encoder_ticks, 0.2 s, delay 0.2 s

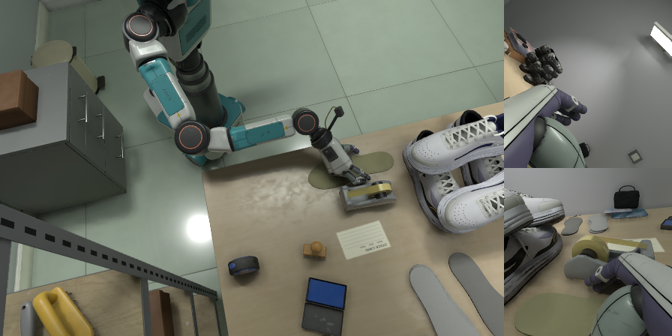R joints 77 31 -67 81 17 -60 120, 802 -131 15, 57 46 -68, 66 -75 5, 80, tips 16 0 121, 24 94 122, 7 96 123, -9 32 78, -18 32 71. L joints 48 50 7 136 70 -51 113, 490 166 390, 24 -96 17, -97 -24 -1, 93, tips 15 10 122, 21 -103 119, 4 -105 123, -13 -106 119, -28 -101 98. Torso joints 194. Camera 827 -614 937, -29 30 -91, 83 55 -8
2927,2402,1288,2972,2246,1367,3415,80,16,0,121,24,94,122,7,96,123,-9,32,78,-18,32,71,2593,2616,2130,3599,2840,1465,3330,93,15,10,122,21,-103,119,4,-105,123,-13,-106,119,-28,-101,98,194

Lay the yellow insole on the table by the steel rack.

2927,2402,1289,2970,2250,1369,3413,62,16,8,122,24,85,123,6,89,123,-9,31,76,-17,32,69,2595,2616,2129,3599,2840,1465,3331,93,15,10,122,21,-103,119,4,-105,123,-13,-106,119,-28,-101,98,194
